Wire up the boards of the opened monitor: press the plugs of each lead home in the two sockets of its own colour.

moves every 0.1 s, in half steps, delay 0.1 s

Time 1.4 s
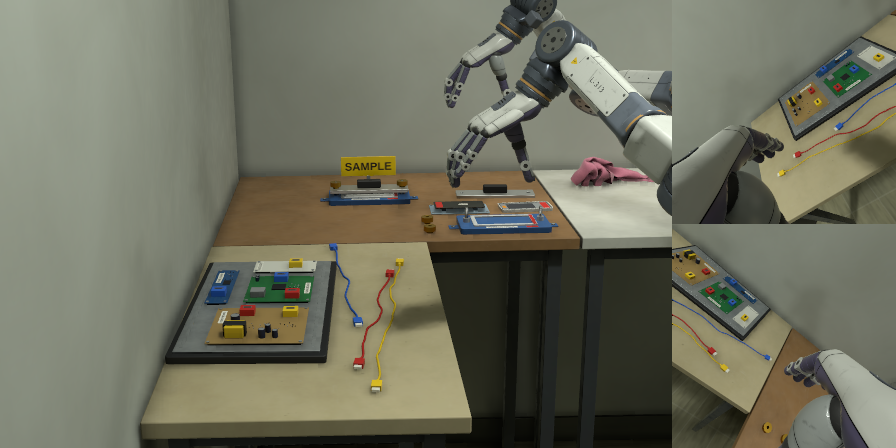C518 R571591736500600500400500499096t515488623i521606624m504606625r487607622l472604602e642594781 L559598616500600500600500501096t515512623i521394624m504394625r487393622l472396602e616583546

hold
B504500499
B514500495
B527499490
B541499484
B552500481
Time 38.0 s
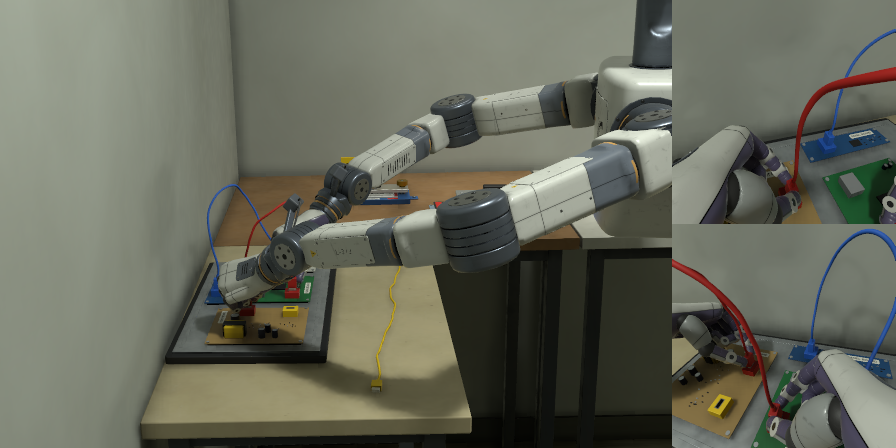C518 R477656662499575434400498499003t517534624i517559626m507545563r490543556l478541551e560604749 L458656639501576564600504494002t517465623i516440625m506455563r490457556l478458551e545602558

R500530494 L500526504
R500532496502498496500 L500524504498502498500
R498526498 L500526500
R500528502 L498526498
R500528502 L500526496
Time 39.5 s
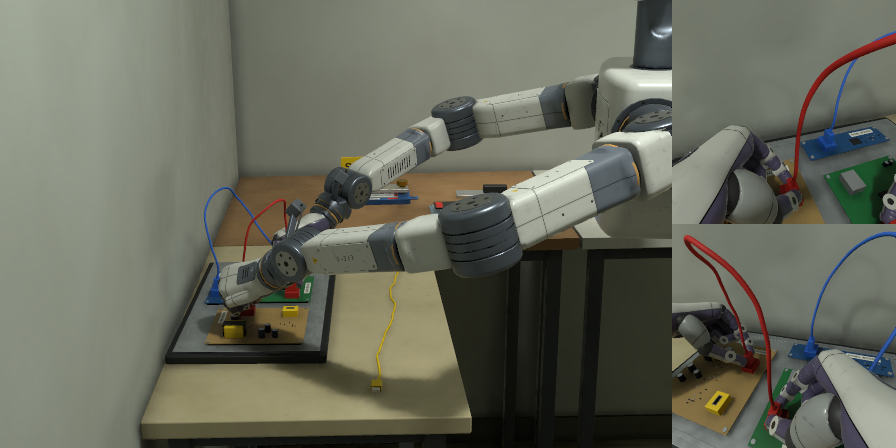C518 R476657663499575434400496498002t518535624i517559626m507545563r490543556l478542551e561605749 L458657639500576565600506493002t518464623i516440625m506455563r490457556l478458551e546604558

hold
R500526496 L500524504
R502520496 L500518504
R502512496 L500512504
R502504496 L502502502
R500500496 L502498502
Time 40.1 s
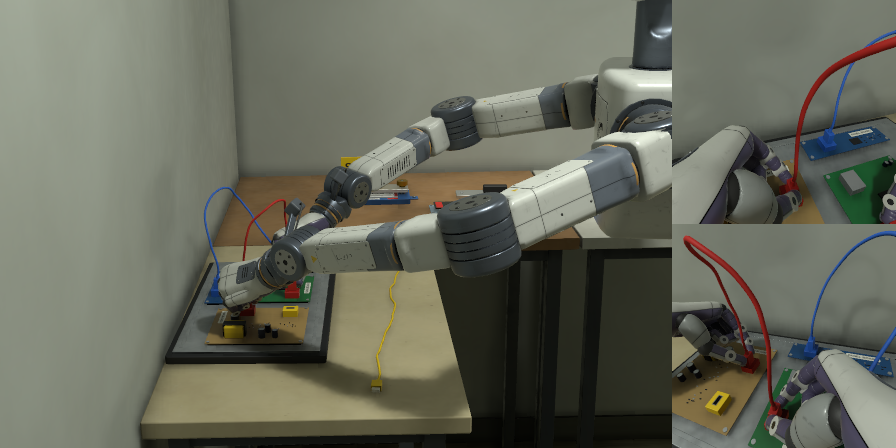C518 R477657663499575434400497498002t518535624i517559626m507545563r490543556l478542551e561605749 L458657639500576565600506493002t518464623i516440625m506455563r490457556l478458551e546603558

R502498496 L500496502
R502498496 L502494502
hold
R502498498 Lt503473488i506529486m500500499
Lt504471486i506532484
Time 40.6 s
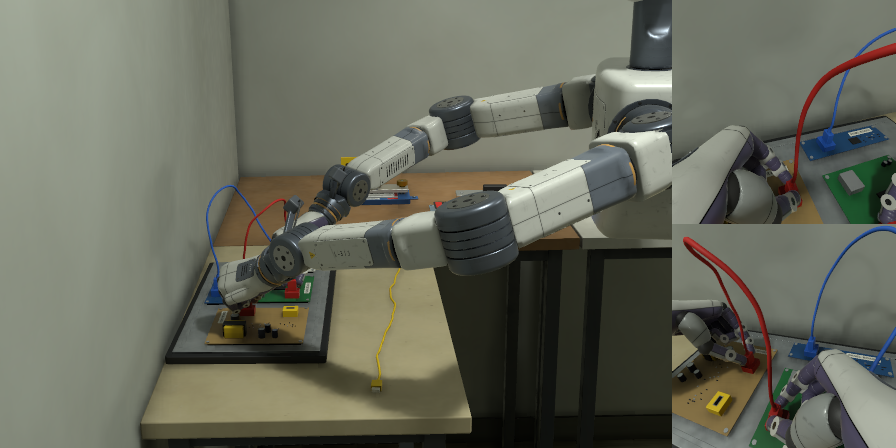C518 R476657662500575434400499498002t516535624i516559626m507545563r490543556l478542551e561604749 L458657639501577564600504493002t516464623i516440625m506455563r490457556l478458551e546602557

R502500498t503531486i506468484 L500498500t504473488i506529486
R502506498t502527489i505472487 L500502500t503477491i505525489
R502510498t501525490i504474488 L502508500t502484494i503518493
R502512498t501517494i504482493m500500502r500499501l501499501 Lt501494498i501506498
Rt500503498i501497497m500497505r500498506l501498505 Lt500501500i500499500
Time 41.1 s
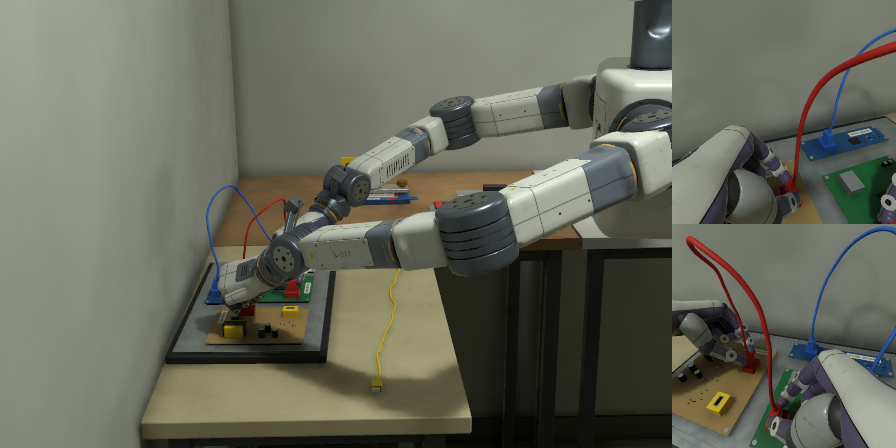C518 R476657662500575434400498498003t516535624i516559626m507545563r490543556l478542551e561605749 L458657639501577564600505493002t516464624i515440625m506455562r490457556l478458551e546603557

Rt498492500i498507499m500499509 L500508500t500503500i500497500
Rt497491500i497508499m500501507l500499504 Lt500505500i500496500
Rt498490500i498508500m500501504r499499503l500499503 Lt499509500i500494499m500501505r500502503l501502502
Rt499495500i499504500m500500502r499499504l500499504 Lt499507501i500495500m500501504r500501503l500502505
Rt500499500i500501500m500499503r500499505l500499504 Li500498500m500501508r500502506l500501504
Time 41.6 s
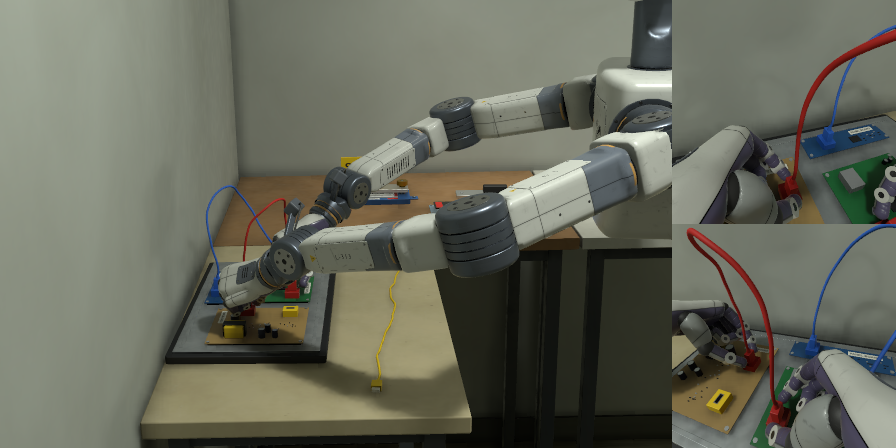C518 R477658662500576435400498498015t515527624i515567625m507545572r490541562l478540556e561605749 L458658639501577564600504493010t516469624i515434625m506455563r490457557l478459551e546603558

R500502502m500500502r500500505l501500505 Lm500501507r500501503l500501503
R497498508r500500504 L498494494m500501507l500500502
R499488516 L499486488m500501503r500500502
R500474530500500500500r500500499e506476523 L500472476m500500502l500500502
R503464540504500500500l500500501 L505464466496500500500
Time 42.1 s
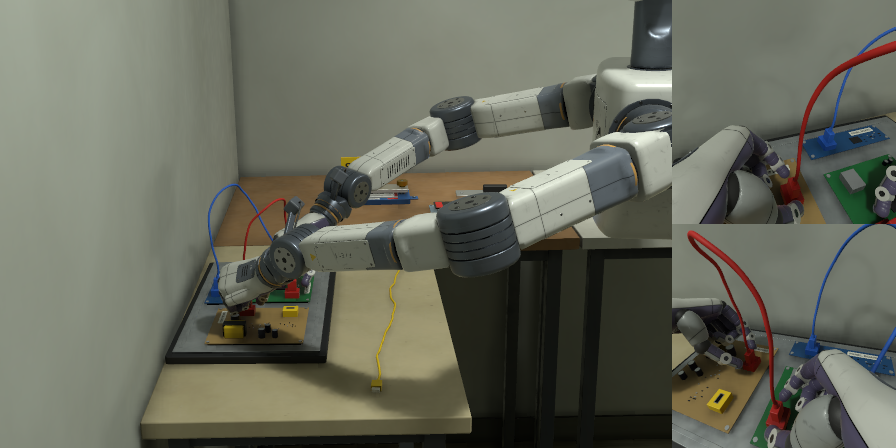C518 R477657662500576435400498498016t515525624i515569625m507544574r490540569l480539562e561604750 L458656638501577564600504493015t515474625i515432625m506457573r490459562l478460556e546602556

R514462547512500499500r500500498 L517464459488500501500r500500502l501500502
R526468544520500500500r500500498l500499500 L528470456478500500500
R537478541528502498500l500500499 L540480455470500500500r500500502e521452464
R543488538536504497500i500501500l500500497 L546488456466500501500t500498500r500501502l500500501e521450466
R547490538540504497500t500504500i500497500m500500499r500500499 L550494458462500501500t499500500e523460468
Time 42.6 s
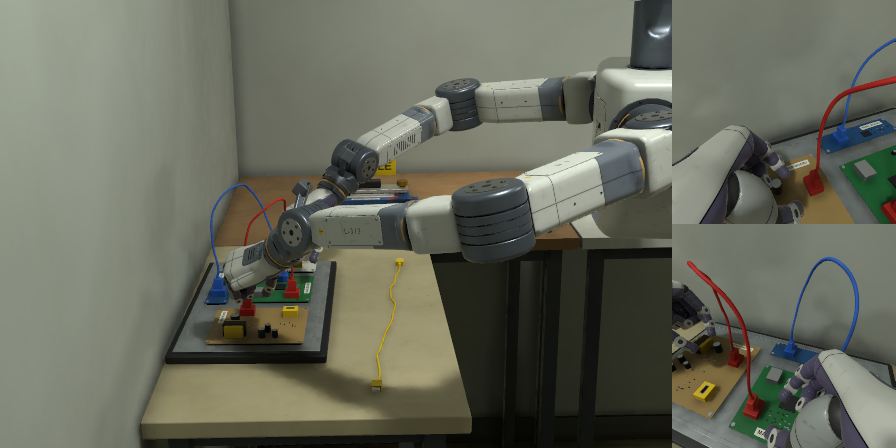C518 R482650674500583445400499499016t515525624i515569625m507544574r490540567l479538562e564595758 L463649628501585553600504492015t515474625i515432625m506457574r490459565l479460559e550594548

R547496536540502497500t500501500i500499500m499500500 L552496458462498501500t499500500e518472475
R547492538538502497500t500504499i500496499 L551492460462498501500t500501500
R547494536538502497500t500499500i500501500 L552494458460500501500t500499500
R547494536540504497500i499500500 L552496458460500501500t501500500
R547496536540504497500 L551496460460500501500
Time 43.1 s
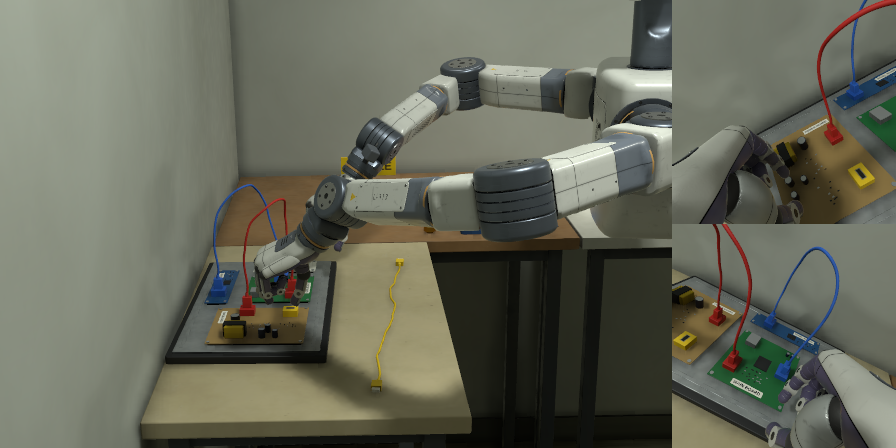C518 R494648684501597476400501502012t515529624i516566625m506544574r490540566l479539560e567585762 L476648615498598522600503493014t515474625i515432625m506457574r490460566l479461559e556586541

R547496536540502497500 L550498458462498499500
R547496534540502497500i500501500e497462492 L549498460462498499500t500499500
R547496534540502497500t501504499i501496499m500500499r500500499e493462485 L551498460462500501500t499500500i500501500
R547498534540504497500t500499500i500501500m500500501r500500501e491470483 L551498460460500501500
R547502536540504497500t501504499i501496499m500499500r500500499e491474483 L549502460460498501500
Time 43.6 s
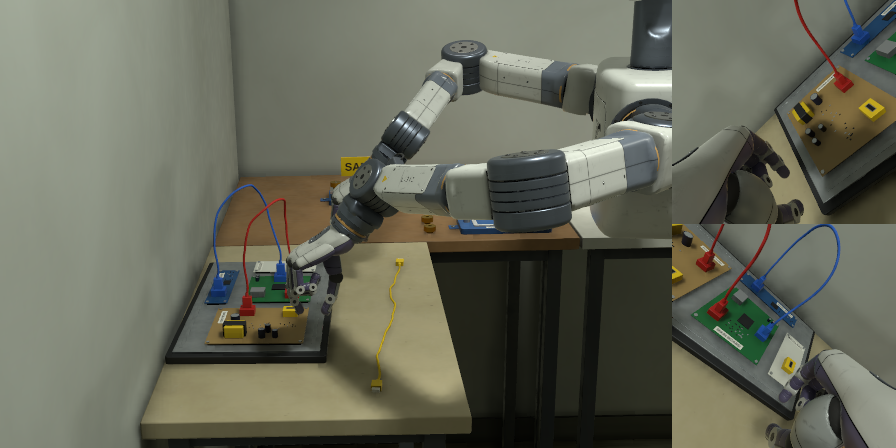C518 R506647695502599512400502505014t515527624i515567625m506544574r490540566l479539560e566576761 L489647603497599488600502493013t515473624i515432625m506457574r490460566l479461559e559582537

R545506536540504497500t501508498i501492498m500500497r500500497l500500498 L549508462460498499500
R543514534540502497500t501513497i501488497m500500497r500500497l501500497 L547516462460500499500
R544524532540502497500i501491498m500500497r500500497 L545524464460500501500e489498511
R542534530538504497500t499491502i498508502m500500502r500500502l500500502 L545534464462498501500
R540538531538504497500i498511503r500500502l500500502 L543536465462498501500
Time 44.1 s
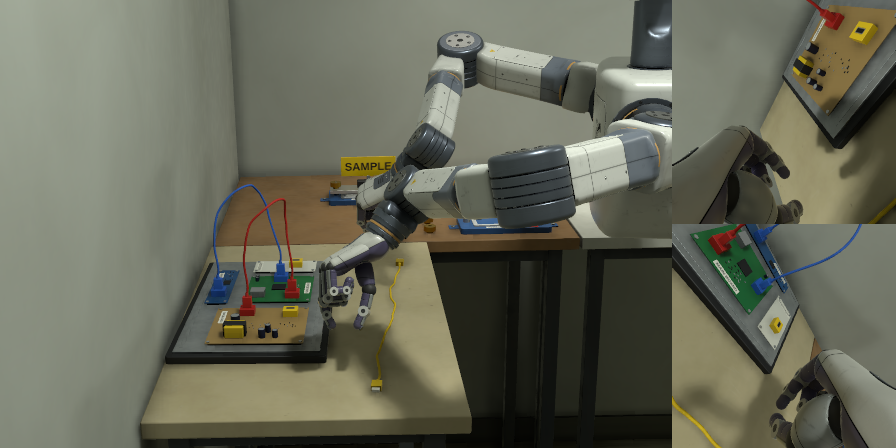C518 R518649705505589545400501509000t516539621i517556622m506544571r490540563l479539557e563572755 L502649591496589454600501493013t515473624i516433625m506457574r490460566l479461559e559581538

R538538529536504497500 L541538467464498499500
R532532525532504497500m500500502r500500502e477514458 L534534473468498499500
R525524518524502498500m500500501l500500501 L526526478476500500500
R515516511516500499500 L517516487484500501500
R507508507508500499500 L509506493
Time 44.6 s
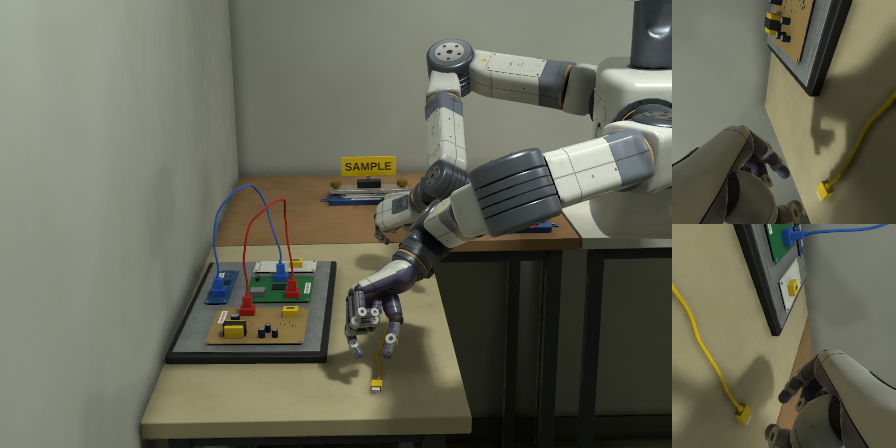C518 R527657713508572569401500512014t515526624i515567625m506544574r490540566l479539559e557576746 L511657583496572431600500494013t515473624i516433625m506457574r490460566l479461559e555584542

hold
hold
hold
R500506498 L500508500500502500500
R500516498 L500516502500506500500
R502528498 L502528502500508500500
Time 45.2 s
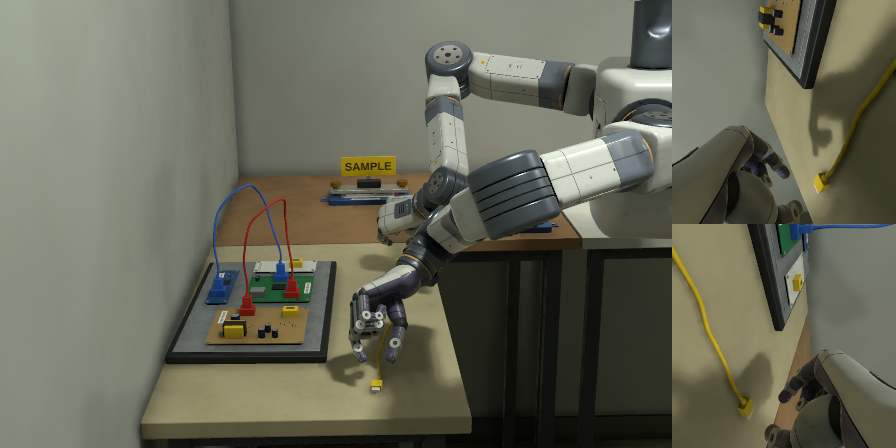C518 R528658714509569571401500512015t515526624i515567625m506544574r490540566l479539560e557577745 L512658581496570428600500494013t515473624i516433625m506457574r490460566l479461559e554585542

R502536498 L502534502500510500500e498508502
R500536498 L502536500500508500500
R500532498 L502532500500506500500
R500522498 L502524500
R500514500 L500514500
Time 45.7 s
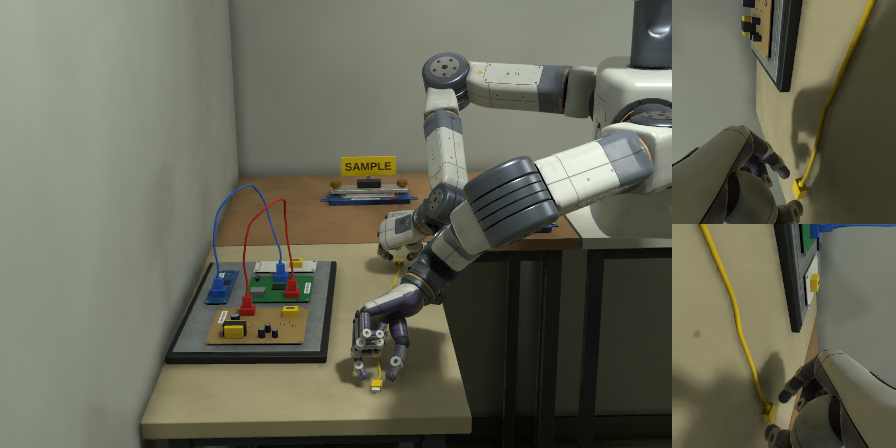C518 R529666713509569571401500512015t515526624i515567625m506544574r490540566l479539560e556583743 L512666582491569429599500487013t515473624i516433625m506457574r490460566l479460559e554588543

L500506500
hold
Rt500501500i500499500
Rt501506499i501495499m500500499r500501498l500501499 Lt501495500i500505500
Ri501494499m500500497r500500497l501500497
Rt501506499 Lt500495500
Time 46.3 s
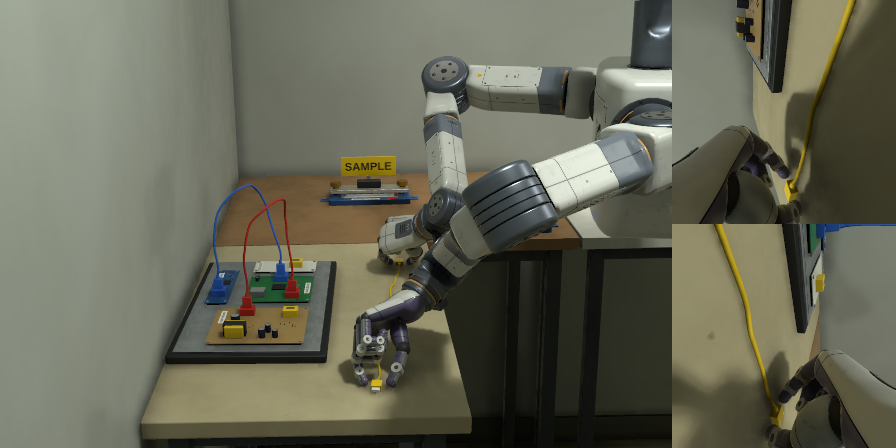C518 R529668713509569571401500512014t515526624i515567625m506544574r490540566l479539560e555584743 L512668582490569429599500487013t514473624i515432625m506457574r490460566l479460559e554589543

R500502500i500497499m500500497r500500497l501500497 Lt500495500i500505500
Rt500503500i500497500m500500497r500500497l501500497 Lt500495500i500505500
Rm500500497r500500497 Lt501495500i501506500
Rm500500497r500500497l500501498 Lt501499499i501503499
Rt501503499i501497499m500500497l500501498 Lt501494498i501508498m500500499r500500499l500500499
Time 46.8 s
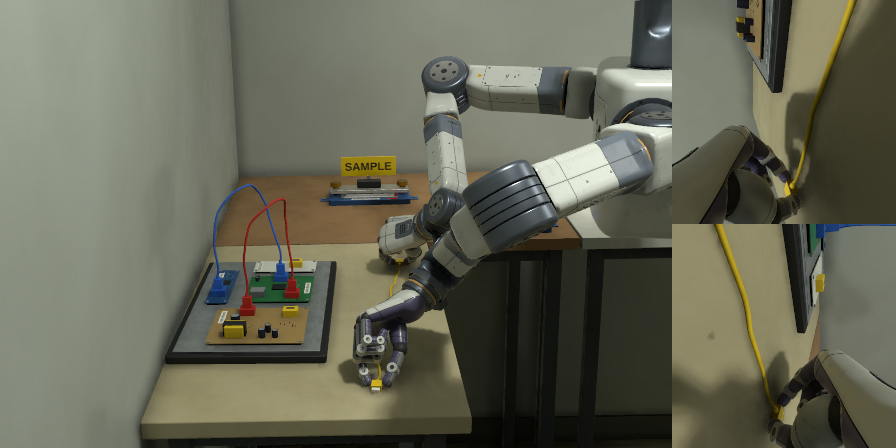C518 R529668713509569571401500512005t515533623i516561625m506544569r490540561l479539555e555584743 L512668582490569429599500487004t515467625i515438626m506457574r490460566l479461559e554589543

Rt501505498i501495498m500500497r500501498 Lt501488496i502513496m500500497r500500497l500500497
Rt501506498i501494498m500500497r500501498l500501498 Lt501485495i502515495l501500497
Rt501507498i501493498m500500497 Lt501487496i502513496m500500497r500500497
Rt501508498i502491497m500501498r499501498 Lt501486496i502514495m500500497r500500497l501499498
Rm500501498l500501499 Lm500500497l500500498
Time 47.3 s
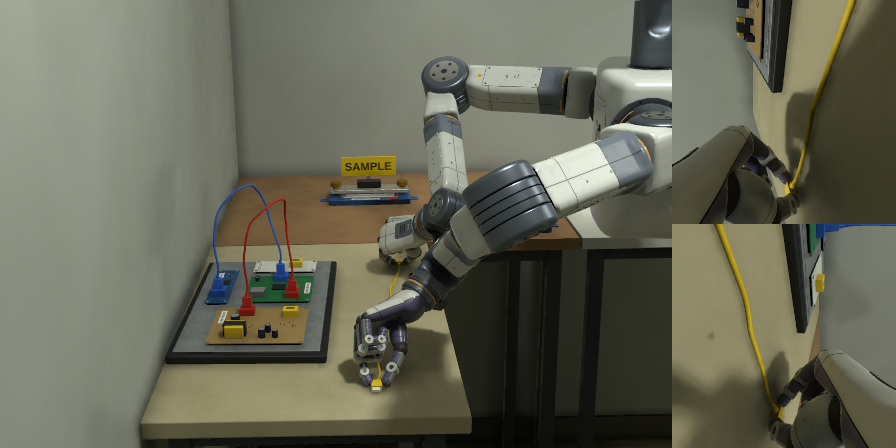C518 R529668713509569571401500512004t515534623i516561624m506544565r490541558l479541552e555584743 L512668582490569429599500487002t515465624i515440626m507457571r490460563l479460557e554589543

Rt501509498i502489497l500501499 Lm500500497r500500497l500500498
Rr500501499 Lt502491497i502510497m500500497r500500497l500500498
R500500500t501510497 L500500500t502488496i502512496m500500497l500499498
R500494500498500500500t501511497i501489497r500502499 L500494500502500500500t502487495i503513495m500500497r500499497l500499498
R500486498496498500500 L498486502504500498500t501486495i502514495m500500497l500499498
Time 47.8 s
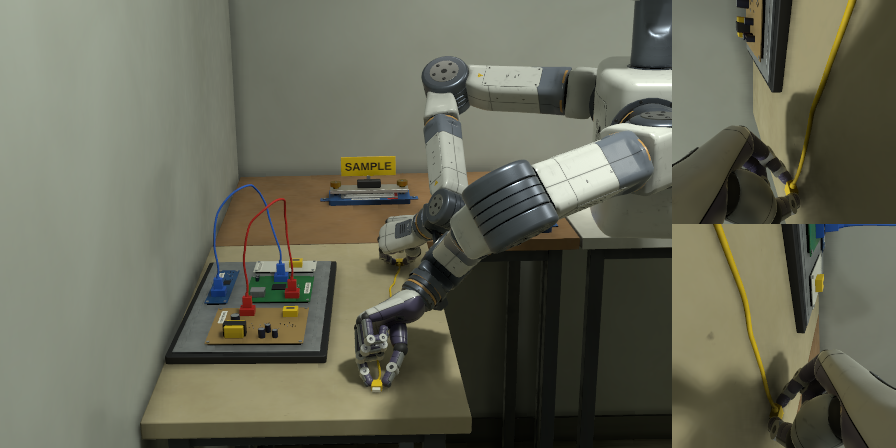C518 R529668713509569571401500512004t515534623i516560625m506545563r490542556l478542551e555584743 L512667582491569429599500487003t515466624i516440626m507456567r491460559l479460553e554589543

R496472498490498501500t501507499i501492498 L495470508510500499500t501491497i501510497
R490460495482498503500t500503500i500496499e516464529 L493458513518500499500t500494498i500506498m500499498r499499499l500499499
R480452496474500502500t500503499i501496499m500500501r500500501 L486450521526500500500m500499500r499498500
R472448496470500502500m500500502l500499501 L480448528530500498500l500500501
R464446497466498503500t500506498i501494498r500499501 L473448534534500497500m500500502e522474482
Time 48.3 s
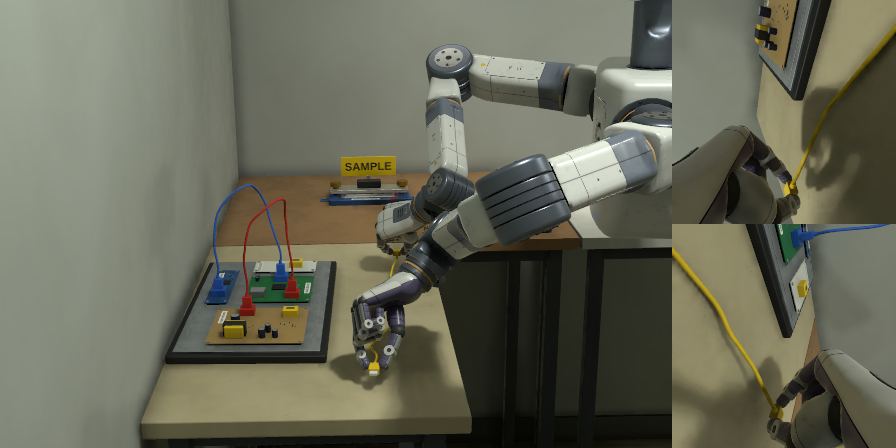C518 R527660712507578563401500511005t515533624i516561625m506545563r490543556l478542551e559578749 L511660585491578438599501487003t515466624i515439626m507456563r490459557l478458551e558585539

R460448499462496503500 L471448536538498497500e522474482
R458450501462496503500 L469450538538498499500e519482484
R458452499462498503500 L471452538538498499500e517486485
R458462497461498505500 L469462540538500497500e513492489
R454472496459498505500 L467470539540500497500e511494491
